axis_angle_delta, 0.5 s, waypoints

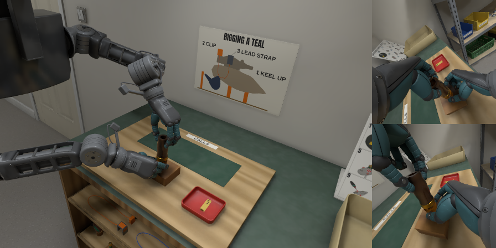R 636 90 67, -1 81 -58, 100 1 0, 14, tips 19 27 124, 19 67 125, 6 45 62, -10 43 56. L 641 98 161, -2 -2 -100, -100 0 2, 28, tips 17 -24 124, 25 -67 126, 6 -66 125, -10 -43 56. Camera 1061 -398 614, -48 71 -51, 80 60 7

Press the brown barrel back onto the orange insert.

right position: -0.1 0.0 -0.3; rotation: -0.59 0.72 0.36 0.4; gripper: 0.0; thumb: 0.3 3.5 -1.4; index: 0.1 -2.9 -1.2; middle: 0.0 0.0 0.0; ring: 0.0 0.0 0.0
left position: -0.2 0.1 -1.9; rotation: 0.66 0.70 0.27 0.2; gripper: 1.3; thumb: 0.3 -3.2 -1.2; index: -0.3 1.8 -0.6; middle: -0.1 1.5 -0.6; ring: 0.0 0.0 0.0
